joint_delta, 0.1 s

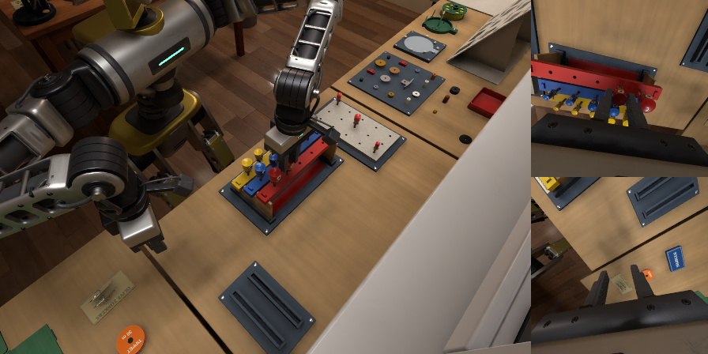R joints 103 74 -83 122 104 -105 -13, 340 -300 1023, 0 0 -100, 90 -44 0, 40. L joints 111 15 -106 94 110 -78 65, 422 11 967, 0 -2 -100, -15 -99 2, 25. Torso joints 375. Base. Camera 635 -351 1527, -34 44 -83, 81 59 -2

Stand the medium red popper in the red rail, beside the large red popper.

R500500500500500500500500 L513504513496512482495506 B500500500
